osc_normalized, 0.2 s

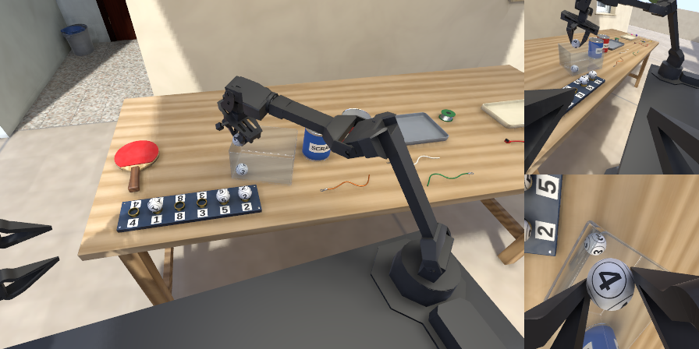R 532 -152 160, 29 -6 -95, 89 38 25, 36. L 216 250 262, 31 -91 -28, -95 -30 -7, 66. Camera -129 -23 689, 67 -20 -71, -29 -96 0

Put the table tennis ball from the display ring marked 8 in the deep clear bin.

[0.098, -0.252, 0.018, -0.259, 0.040, 0.184, -0.09, 0.000, 0.000, 0.000, 0.000, 0.000, 0.000, -1.00]
